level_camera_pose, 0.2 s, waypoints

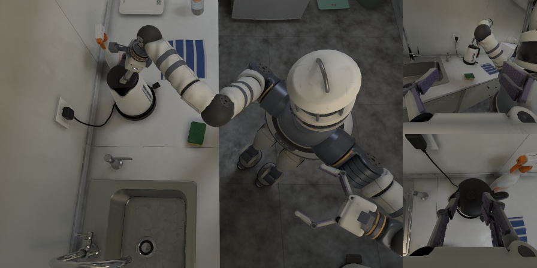R -267 818 489, -53 85 6, 6 -4 100, 52. L 268 702 77, -82 20 53, 48 -24 84, 120. Camera 1104, -1 95 31, 100 1 0
R433705372447585506506496600052 L567676269418520553548476584120

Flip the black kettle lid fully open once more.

R429709373447585504506499600046
